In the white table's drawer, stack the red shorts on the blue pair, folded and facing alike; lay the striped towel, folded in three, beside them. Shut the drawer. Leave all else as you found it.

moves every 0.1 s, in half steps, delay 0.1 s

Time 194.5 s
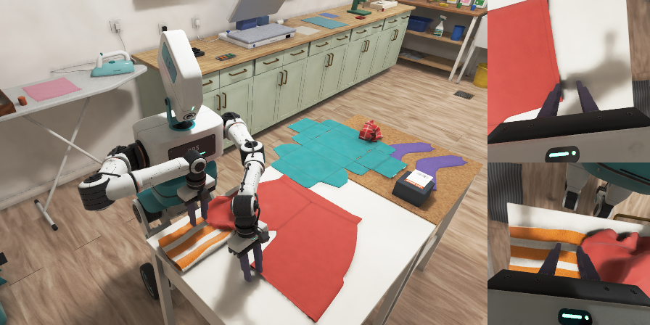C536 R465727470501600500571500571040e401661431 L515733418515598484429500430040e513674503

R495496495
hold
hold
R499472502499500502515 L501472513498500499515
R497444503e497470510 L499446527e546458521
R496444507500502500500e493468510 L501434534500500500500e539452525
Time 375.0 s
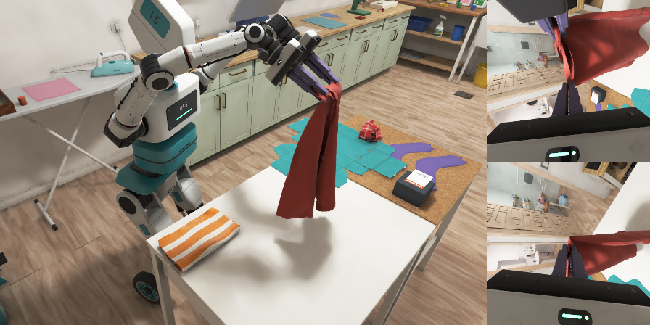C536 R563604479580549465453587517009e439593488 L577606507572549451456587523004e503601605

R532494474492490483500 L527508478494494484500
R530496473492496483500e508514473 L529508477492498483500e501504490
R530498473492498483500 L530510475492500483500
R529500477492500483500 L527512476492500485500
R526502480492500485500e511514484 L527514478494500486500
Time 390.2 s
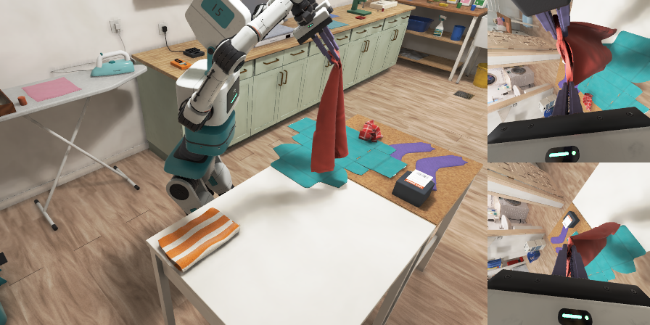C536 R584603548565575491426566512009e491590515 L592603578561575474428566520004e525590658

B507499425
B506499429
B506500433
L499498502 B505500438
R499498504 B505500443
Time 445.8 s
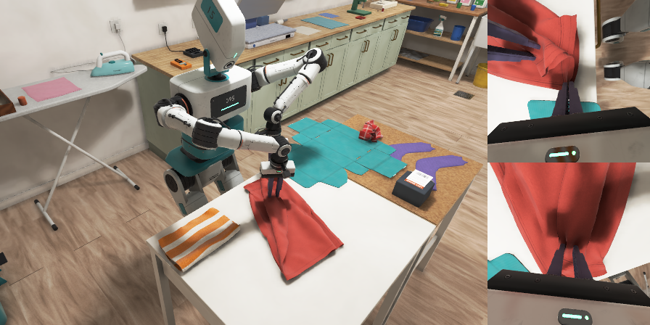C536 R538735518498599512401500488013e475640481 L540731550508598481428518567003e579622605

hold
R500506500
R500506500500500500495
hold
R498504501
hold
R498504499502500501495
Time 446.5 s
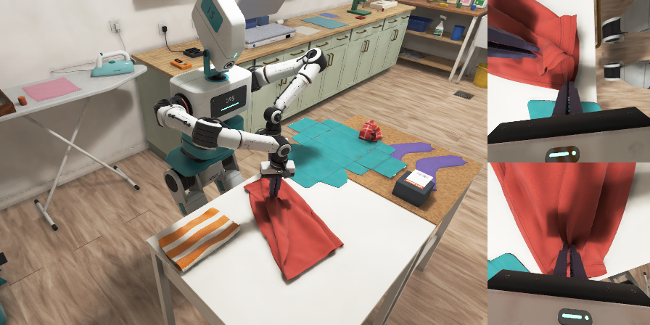C536 R538735518499599512401500488007e475640481 L540731550508598481428518567003e579622605

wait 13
R500504500
hold
R500502500
R498500499
R498494501
R496486501498500499500
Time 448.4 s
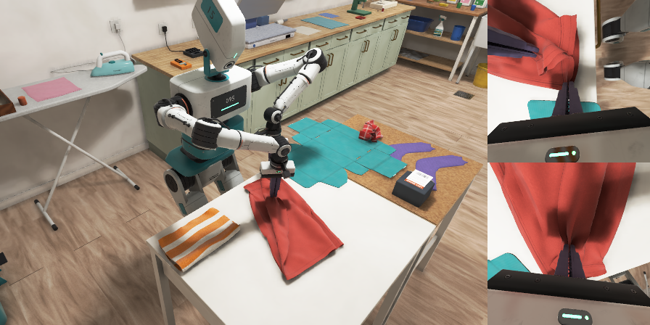C536 R537735518499599513401500488003e474640481 L540731550508598481428518567003e579622605

R494478500
R492474498
R490472497498500501500
R488470497
R487472496498500501500
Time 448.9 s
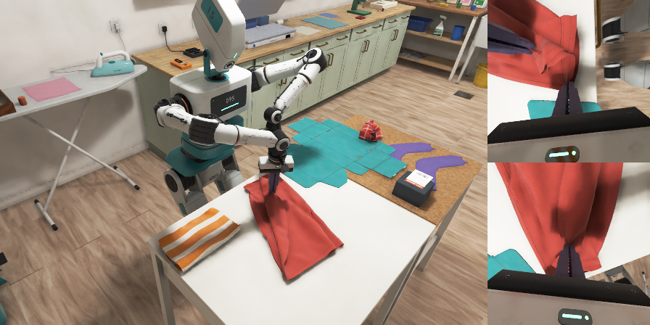C536 R535728518499599511401500488003e472636481 L540731550508598481428518567003e579622605

R485476496
R485478496498498499500
R487482494496498499500
R493488496498500501500
R496496499
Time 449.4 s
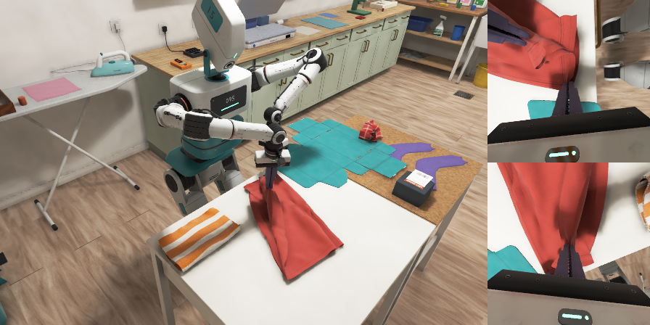C536 R532722516499600508401500488003e468632480 L540731550508598481428518567003e579622605

R500500500500500500500
hold
hold
R498498499500500492500
R497494497503500482500
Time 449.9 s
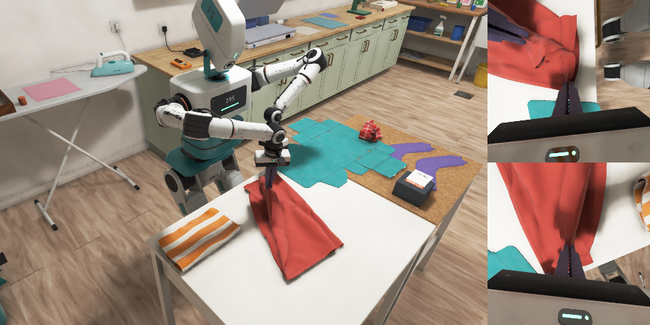C536 R531722516499600508401500488003e468632480 L540731550508598481428518567003e579622605

R493492496504500478500
R493494496505500476500
R495494496503500476500
R495494496503500474500
R492494498503500474500
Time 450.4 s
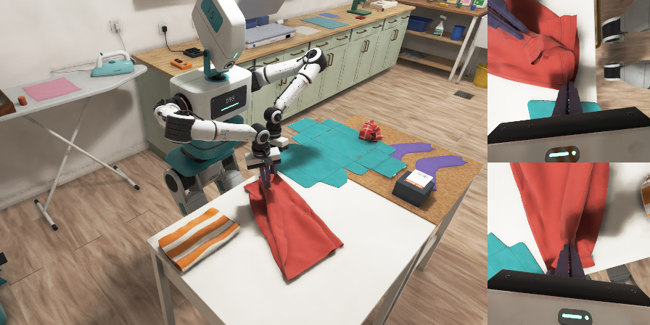C536 R530720515521597511403522488003e455631474 L540731550508598481428518567003e579622605

R492496498506500472500
R492498498504500470500
R490500499504500470500e434516484
R490500499504500470500
R490498499505500468500
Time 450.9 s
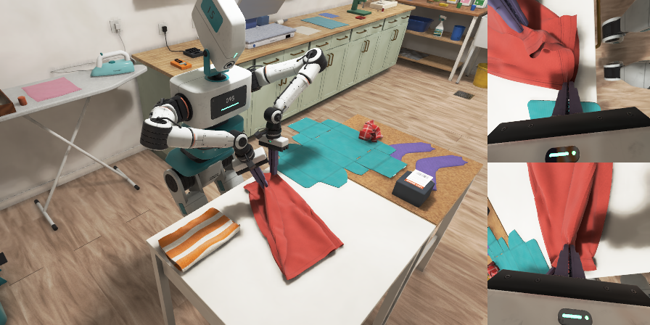C536 R528720515546587514413548489003e438634469 L540731550508598481428518567003e579622605

R489500501505500468500
R489500501505500468500
R491500502504500470500
R494498500504500470500
R494500500504500470500
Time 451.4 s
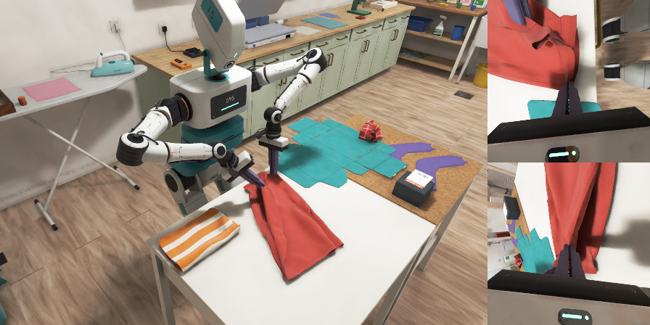C536 R525720515569570517430571492003e419647467 L540731550508598481428518567003e579622605

R494500500504500470500
R494500500504500470500e436566522
R494500498504500472500
R496502499502500478500e454556524
R498502501502500484500
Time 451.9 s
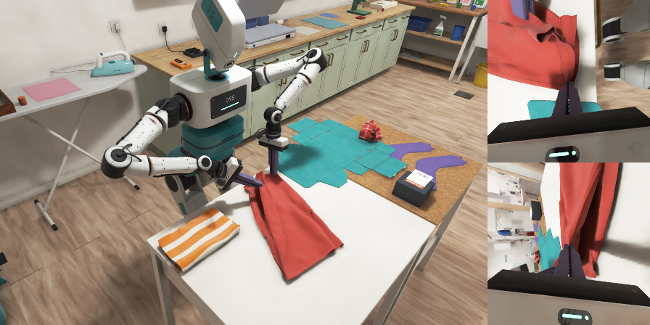C536 R523720515585549519451587495003e402663471 L540731550508598481428518567003e579621605

R498502499501500488500 L500500500
R496500499501500488500
R496502499502500486500
R496502499502500486500
R498502499501500488500
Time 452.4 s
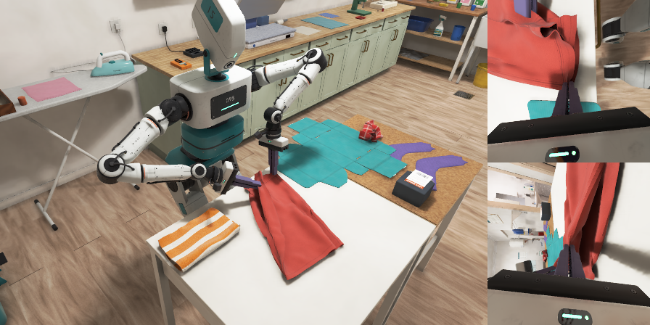C536 R522720515590538520462593496003e393675478 L540731550508598481428518567003e579621605

R498500499500502492500
hold
R500500500
hold
hold
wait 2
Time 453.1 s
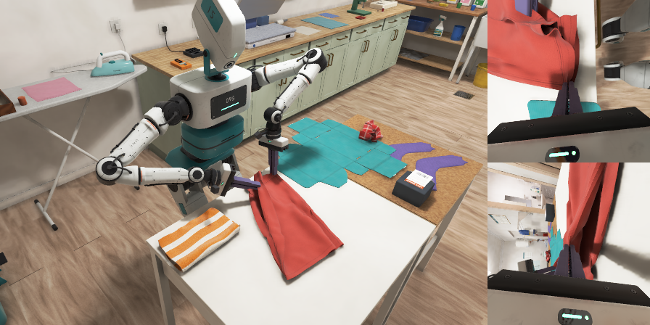C536 R522720515592533519467594496003e389681482 L540731550508598481428518567003e579622605

R502502501501498502517
R500504500501498502519
hold
R498504499
R496504499499500502500e496506505
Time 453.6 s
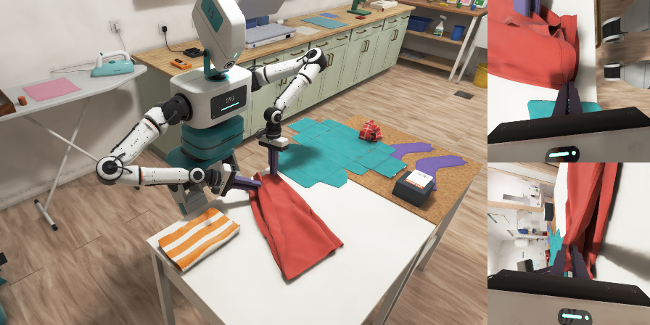C536 R522721515592534520466594496022e390680482 L540731550508598481428518567003e579621605

R496506499499500504500
R492506500498500506500
R486504498500500508500
R478504496499500510500
R472504496499500510500
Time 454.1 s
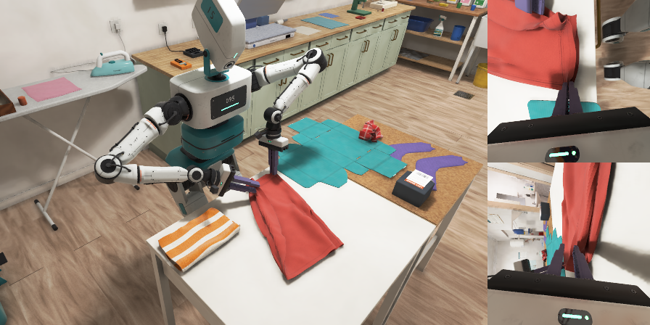C536 R519722515590539520461592496022e389679482 L540731550508598481428518567003e579622605

R468504497499500510500
R464502496499500512500
R462500496498500516500
R466498495497500518500
R477496494498498516500
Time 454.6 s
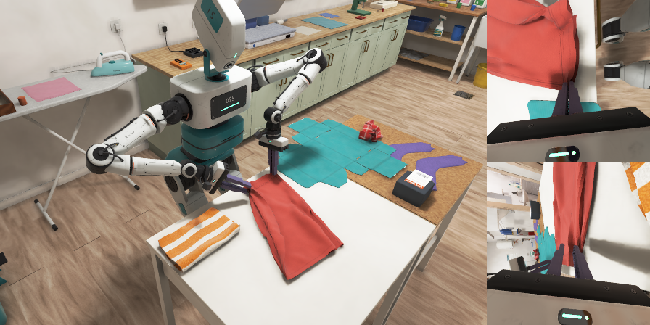C536 R510723514584550519450586495022e384668482 L540731550508598481428518567003e579622605

R488496497
hold
hold
hold
R513492491499502510503
R523482484497502520504
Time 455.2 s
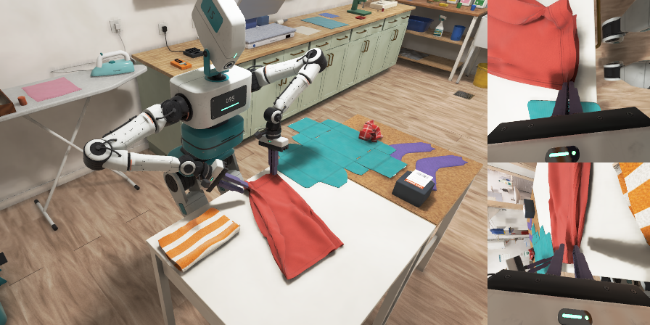C536 R508722513581555519445583494022e383664482 L540731550508598481428518567003e579622605

R528476483495500526500
R528476481496500528507
R530480481496500528500
R532484482496500528505
R533488480498506531500
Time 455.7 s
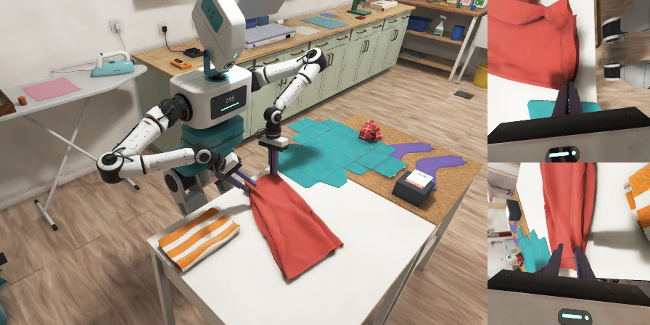C536 R515717508567573517428568492029e398673474 L540731550508598481428519567003e579622605

R533492480498510531508
R535496481500514529500
R536496483500518529508
R538496484500520529500
R538498484500520529508
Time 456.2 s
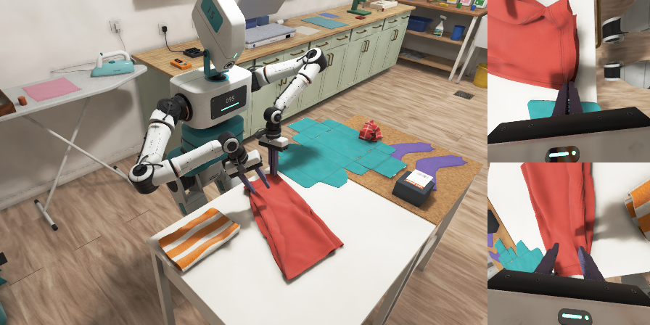C536 R524714503545588512411546500050e427676468 L540731550508598481428519567003e579622605

R537498485502520532500
R535498487502520532508
R535498487500520529500
R533500484501520527508
R531500486499522525500
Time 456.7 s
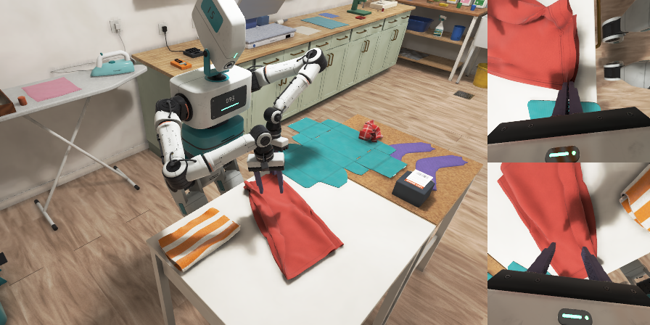C536 R534714499519598508403518518066e453671470 L540731550508598481428518567003e579622605

R531500486499526518507
R532504484497528512500
R530506483496530507507
R527510485495532505500
R527510485495530503506
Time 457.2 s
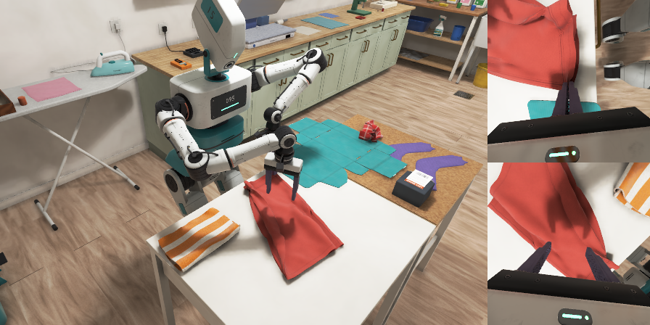C536 R542714495504600505409502542088e469667476 L540731550508598481428518567003e579622605

R527512485497528503500
R525512486497526503506
R520514487495524505500
R517512490497522503500
R510506494498514501500
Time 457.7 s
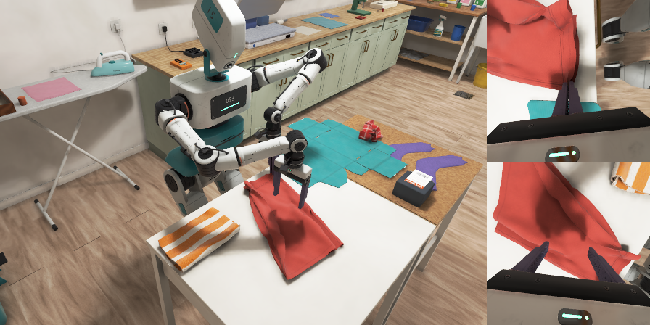C536 R549718491500600501423500564100e476666481 L540731550508598481428518567003e579622605

R503502497
hold
hold
R501512496500504500500
R501522490500510500500
